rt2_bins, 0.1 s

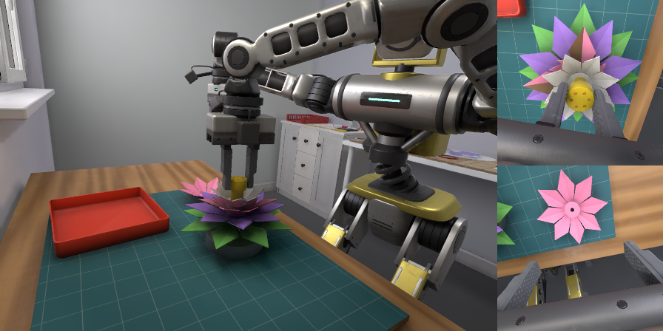R 374 -272 945, 0 0 -100, -11 -99 0, 110. L 480 -56 894, 0 0 -100, -96 28 0, 32. Base. Camera 768 327 1057, -61 -75 -26, -79 61 7

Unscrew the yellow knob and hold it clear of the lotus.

0 128 128 128 128 128 128 0 128 128 128 127 128 162 157 128 128 128
